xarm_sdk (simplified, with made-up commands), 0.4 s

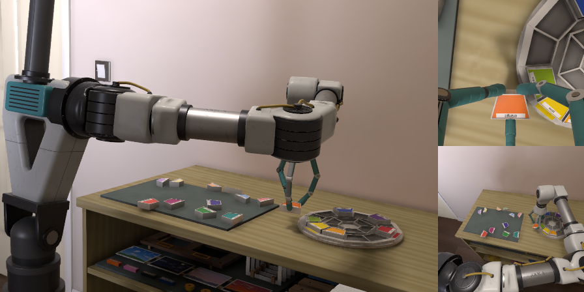R 518 -412 68, 0 0 -100, -28 -96 0, 35, tips 0 -15 199, 13 8 199, -36 20 200. Base. Camera -776 -1072 494, 80 56 -19, 58 -81 4
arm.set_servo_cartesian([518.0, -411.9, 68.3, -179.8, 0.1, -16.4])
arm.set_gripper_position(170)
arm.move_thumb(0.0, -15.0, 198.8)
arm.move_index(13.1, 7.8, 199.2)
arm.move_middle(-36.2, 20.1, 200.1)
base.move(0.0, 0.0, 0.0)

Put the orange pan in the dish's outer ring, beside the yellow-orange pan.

arm.set_servo_cartesian([520.5, -550.5, 62.3, -179.8, -0.1, -1.2])
arm.set_gripper_position(98)
arm.move_thumb(0.0, -12.9, 198.1)
arm.move_index(9.9, 8.4, 198.5)
arm.move_middle(-28.6, 15.7, 199.0)
